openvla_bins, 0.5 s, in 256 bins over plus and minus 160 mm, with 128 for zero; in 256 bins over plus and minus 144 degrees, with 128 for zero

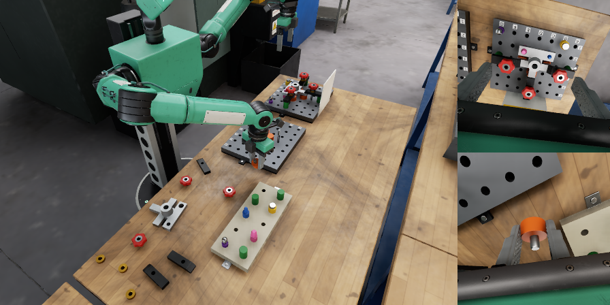R 102 36 1070, 2 75 66, 66 49 -58, 33. L 253 -492 1320, 3 74 67, 51 -59 62, 110. Base. Camera 824, -4 -74 -67

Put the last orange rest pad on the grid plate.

109 129 126 140 152 124 53 128 128 128 128 128 128 255 128 128 128
